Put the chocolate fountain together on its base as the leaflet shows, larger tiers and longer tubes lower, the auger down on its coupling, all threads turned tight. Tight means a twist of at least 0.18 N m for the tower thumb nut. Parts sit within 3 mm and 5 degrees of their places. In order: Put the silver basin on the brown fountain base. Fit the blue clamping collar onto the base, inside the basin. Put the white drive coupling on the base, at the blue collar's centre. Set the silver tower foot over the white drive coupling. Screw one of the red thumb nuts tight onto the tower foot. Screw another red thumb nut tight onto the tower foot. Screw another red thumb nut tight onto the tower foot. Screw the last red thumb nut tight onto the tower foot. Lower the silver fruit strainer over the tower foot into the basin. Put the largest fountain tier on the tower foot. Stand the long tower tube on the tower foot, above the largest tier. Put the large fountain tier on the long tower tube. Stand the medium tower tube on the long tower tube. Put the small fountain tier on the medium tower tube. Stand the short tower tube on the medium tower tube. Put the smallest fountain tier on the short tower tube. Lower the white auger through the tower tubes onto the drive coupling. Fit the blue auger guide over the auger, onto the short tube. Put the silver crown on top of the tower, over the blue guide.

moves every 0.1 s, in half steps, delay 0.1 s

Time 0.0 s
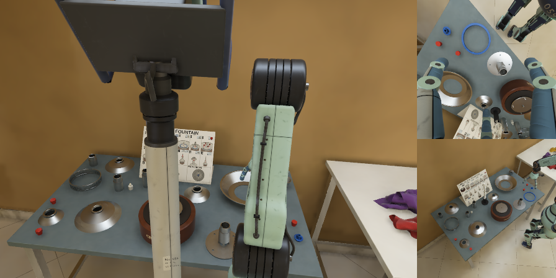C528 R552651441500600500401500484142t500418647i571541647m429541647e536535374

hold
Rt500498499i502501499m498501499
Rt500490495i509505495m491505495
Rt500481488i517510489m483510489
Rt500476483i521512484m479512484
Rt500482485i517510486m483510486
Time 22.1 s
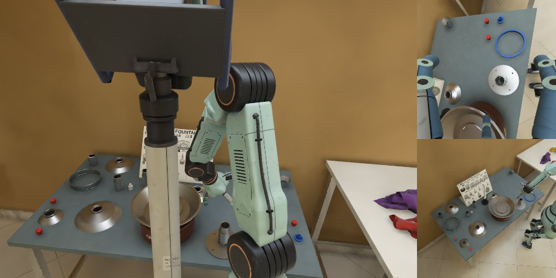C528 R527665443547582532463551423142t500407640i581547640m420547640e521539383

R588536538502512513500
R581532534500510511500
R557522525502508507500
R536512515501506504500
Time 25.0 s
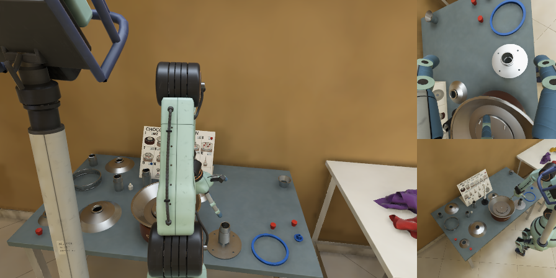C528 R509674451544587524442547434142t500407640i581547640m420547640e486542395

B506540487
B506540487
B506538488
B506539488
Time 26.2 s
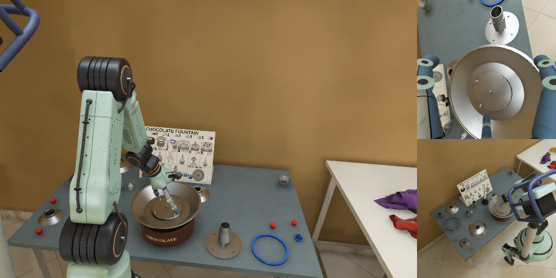C528 R471674454546587519435547440142t500407640i581547640m420547640e442542401

B503524492
B503521493
B503519494
B502516495
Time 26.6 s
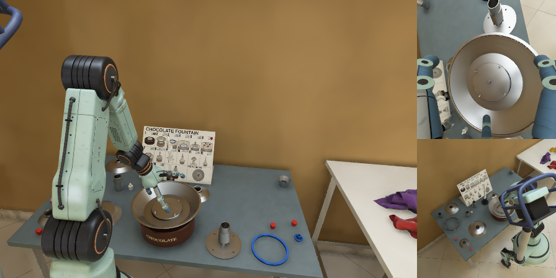C528 R463674456546587518434547442142t500407640i581547640m420547640e432542403

B502513496
B502510497
B501507498
B500504499
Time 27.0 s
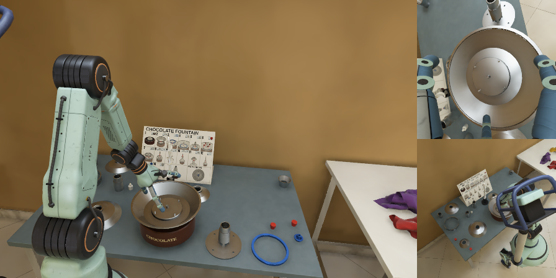C528 R459674456547587517433547442142t500407640i581547640m420547640e427542404

hold
hold
hold
hold
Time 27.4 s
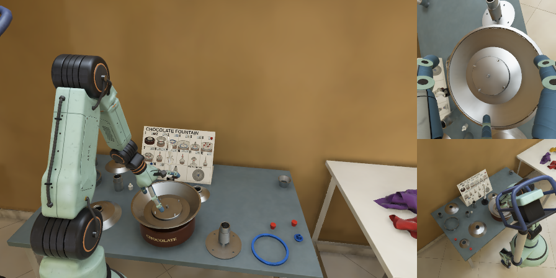C528 R459674456547587517433547442142t500407640i581547640m420547640e426542404

hold
R511498497500504503500
R525496494502508507500
R547496489504514513500
R565496488505520518500
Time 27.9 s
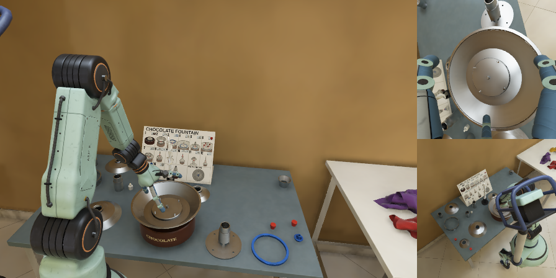C528 R461673456545588516431546445142t500407640i581547640m420547640e427542403

R583496486505524521500
R593500487503524520500
R603510489503526520500
R607518493502524518500
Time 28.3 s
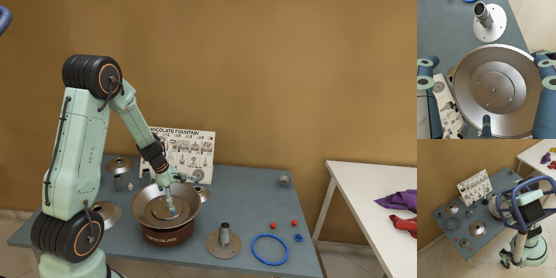C528 R478673453534593513416536459142t500407640i581547640m420547640e435542402

R610524496500522517500
R607528493499520516500
R607532490500520514500
R605532490500518511500
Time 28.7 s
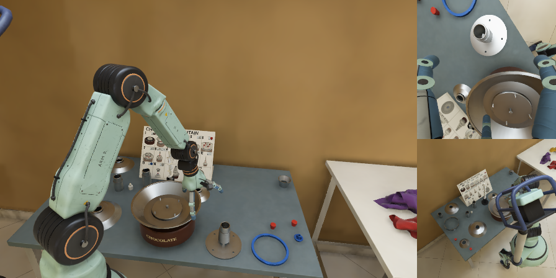C528 R501678452522597508406524474142t500407640i581547640m420547640e450549407

R606534486500518511500
R603536483499516510500
R602538479499514510500
R600538477497514509500
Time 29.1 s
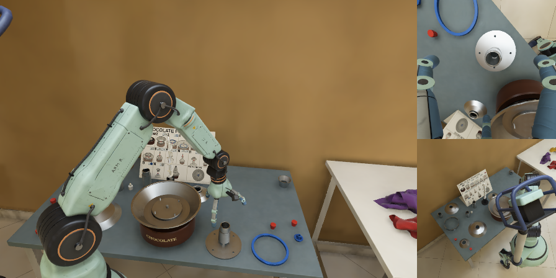C528 R524686449514599505402514487142t500407640i581547640m420547640e467560410

R601538476499514507500
R601538473499514507500
R599538470499512507500
R599538470497512506500
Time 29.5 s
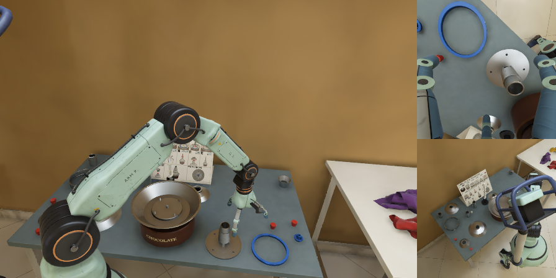C528 R546694444506600503400507497142t500407640i581547640m420547640e484575409

R599542470497512506500
R592546472497512506500
R572560478499510504500
R548570485
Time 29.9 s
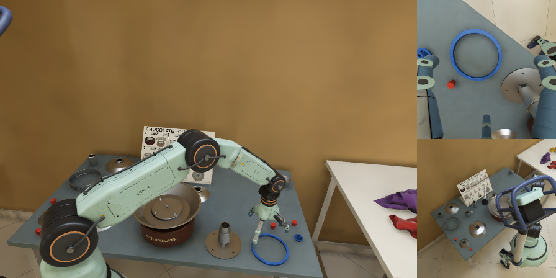C528 R566703437501600500400501506142t500407640i581547640m420547640e498596406

R524560493
R506538500
R499518501
R500506503
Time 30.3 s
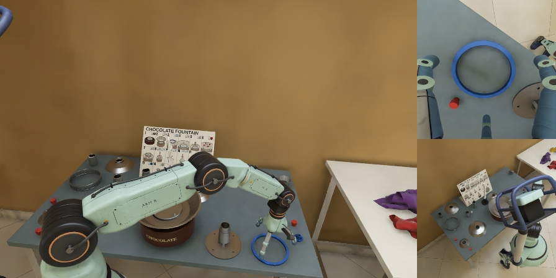C528 R573715435500600500400500508142t500407640i581547640m420547640e503610404

hold
R500500500
R500500500
R503508503500502500500
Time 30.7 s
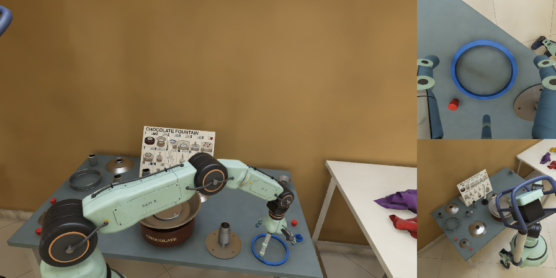C528 R573716435500600500400500508142t500407640i581547640m420547640e503611404

R506518506
R506534506
R504544504t500505503i495497503m505497503
R503538503
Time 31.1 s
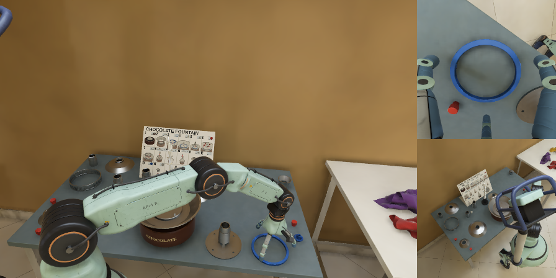C528 R574720436500600500400500509142t500407640i581547640m420547640e504616405

R501526501t500504503i496498503m505497503
R500512500t500503502i497498502m503498502
Ri497498502m503498502
Rt500503502i497498503
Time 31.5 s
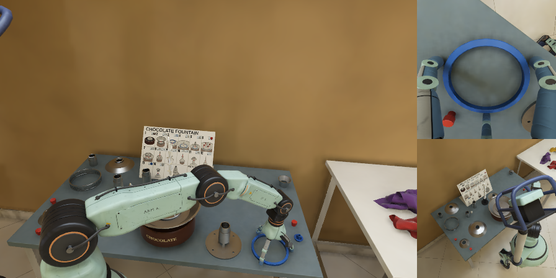C528 R574726436500600500400500509142t500412643i576544643m425544643e505622405

Rt500503502i497499502m498501499
Rt500504502i496498502
Rt500504502i498499501
Rt500502501i495497503m503498502
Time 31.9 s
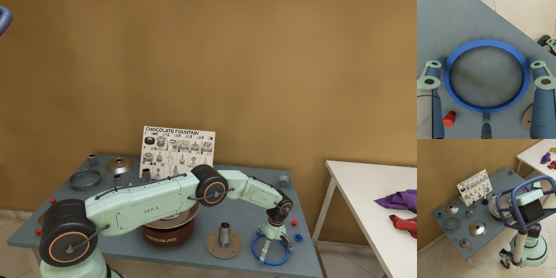C528 R574726436500600500400500509142t500416645i573543645m424544643e505621405

Rt500507502i488492505m511494505
Rt500513504i480488507m518490507
R500502500t500514504i480487506m518490506
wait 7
R500490500
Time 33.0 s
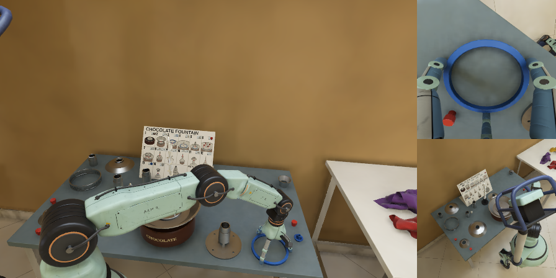C528 R574726436500600500400500509142t500417646i571542646m427542645e505621405

R500474500
R496448504
R486426509
R471414519
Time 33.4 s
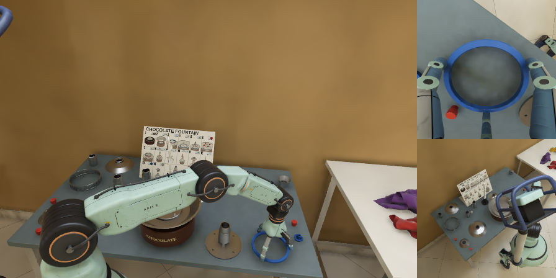C528 R574720437500600500400500509142t500417646i571541646m427542645e504616405

R455412526i482487506
R444416535
R437422539
R431426542
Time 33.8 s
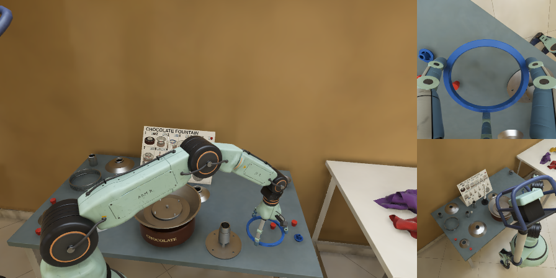C528 R565702442501600500400501509142t500417646i572541646m427542645e497596408

R431430539
R430432538
R426434539
R421440538
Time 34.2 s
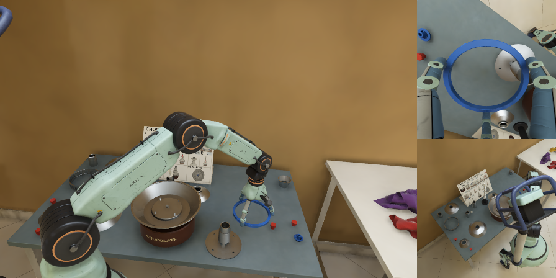C528 R550686450501600500400501509142t500417646i572541646m427542645e486579411

R418444535m515491505
R413450532
R409458531
R406466528
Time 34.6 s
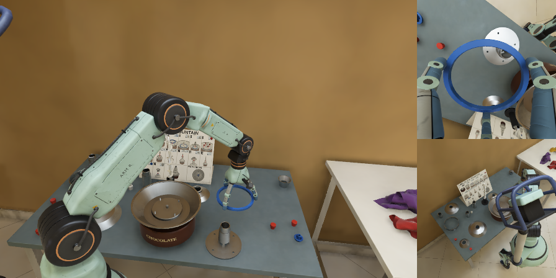C528 R532674458501600500400501509142t500417646i572541646m427542645e473566412

R399472527
R400486523
R397496517
R397510511
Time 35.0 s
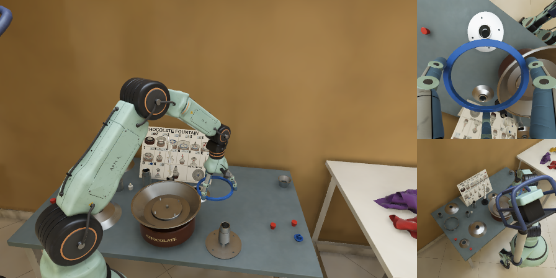C528 R510668463501600500400501509142t500417646i572541646m427542645e460557412

R400524506
R404538501
R405548497
R411554494
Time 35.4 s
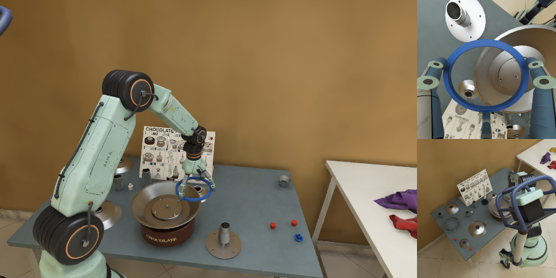C528 R488673465501600500400501509142t500417646i572541646m427542645e450552413

R414556491
R419556491
R432550492
R453536494501500501500
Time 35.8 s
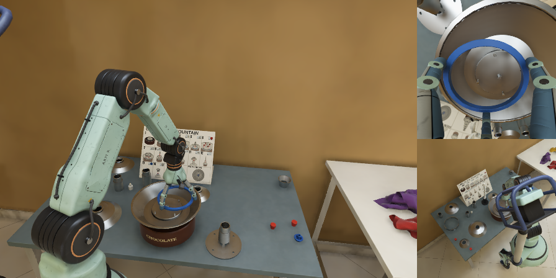C528 R470685463501600500400501509142t500417646i572541646m427542645e444554417

R472524495t501515504i482488505m515490505
R487510499
R496502499
hold
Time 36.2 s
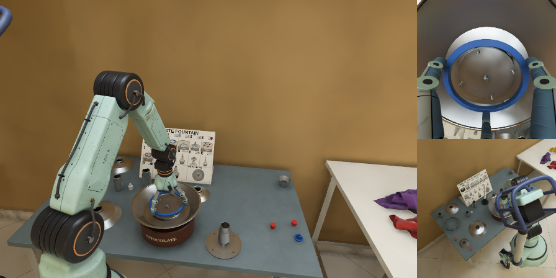C528 R462691462500600500400500509142t500417646i571540646m427541645e442555419

hold
hold
R501504501
R501508501
R500510500
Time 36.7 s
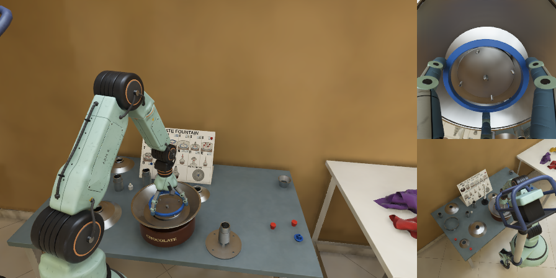C528 R462691462500600500400500509142t500416645i571540646m427541645e442555419

R500510500
R499510501
R500510503
R500510500
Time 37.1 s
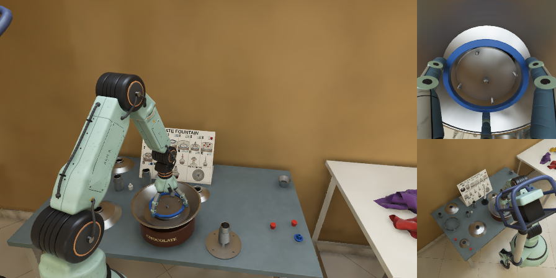C528 R462694462500600500400500509142t500416645i571540646m427541645e443557421

R500510500
R500510500t501515504i483487505m514491505
R500512500
R500510500t501516504
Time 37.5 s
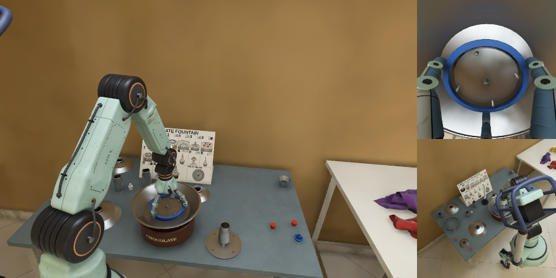C528 R462696462500600500400500509142t500416645i571540646m427541645e443558422

R500510500
R500510500
R500510500t501516505i483488506
R500510500
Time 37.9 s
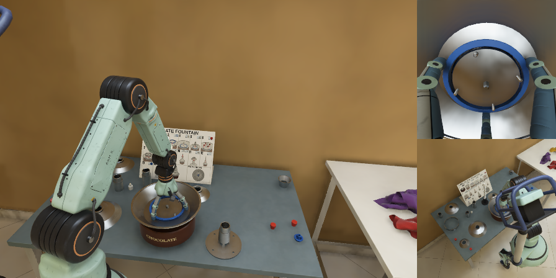C528 R462698462500600500400500509142t500417645i572540646m427541645e444560424

R500510500
R500510500
R500500500
hold
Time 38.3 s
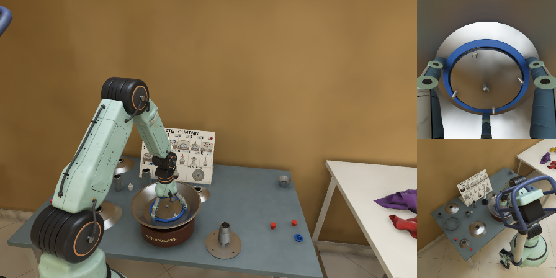C528 R462700462500600500400500509142t500417645i572541646m427542645e444561425

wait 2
Rt501516505i483487506
Rt501516505
Rt501513504i486489505m512492504
Rt501505502i494496503m505497502
Rt500499500i501500500m499500500
Rt500497499i502501499m498501500
Rt500496498i504502498m496502499
Rt500495496i505503496m496503497
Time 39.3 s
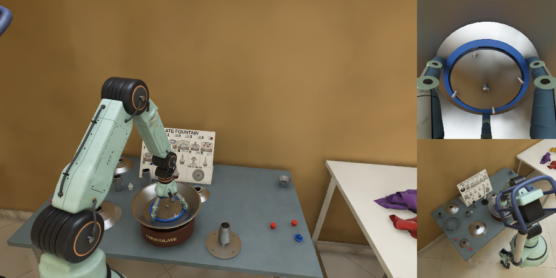C528 R462700462500600500400500509142t500414645i574542645m425543644e444561425

Rt500497498i503502497m498502498
Rt500499499i501501499m500500499
Rt500501501
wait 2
R497496503
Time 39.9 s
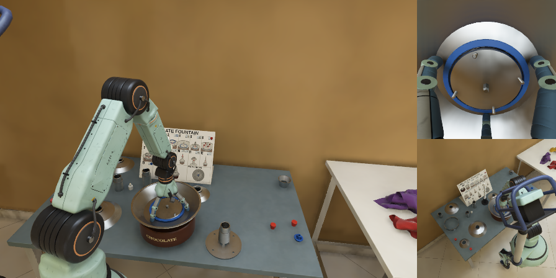C528 R462700462500600500400500509142t500411643i577544643m423544642e444561425

R494490509
R488484519500502500500
R482478527503502500500t500506504i494497504m504498503
R475472534503504500500t500512503i489494503m509495504
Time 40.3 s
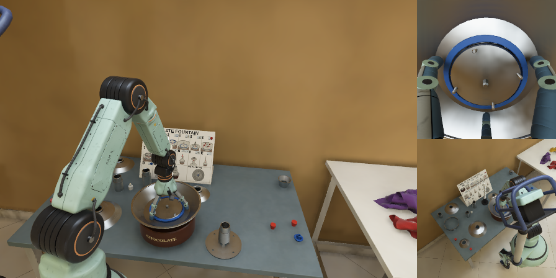C528 R461698464500600500400500510142t500411643i577544643m423544642e443560424

R472468540503504500500t500512503i489494503m509495504
R470468543503506497500t500508500i490495501m509495502
R470472543503508497500t500502500i489494500m512493501
R468474547501508499500t500501500i490494500m511494500
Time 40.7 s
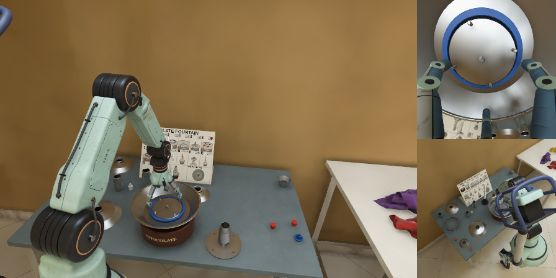C528 R455691473501600502401501513137t500424647i565537647m432539647e438558423

R467478546501510499500t500507500i490494500m510495500
R465484547501512499500t500509500i490494500m509496499
R464488549500512497500t500510500i489494500m510495500
R463490550500510497500t500509500i490494500m510494500
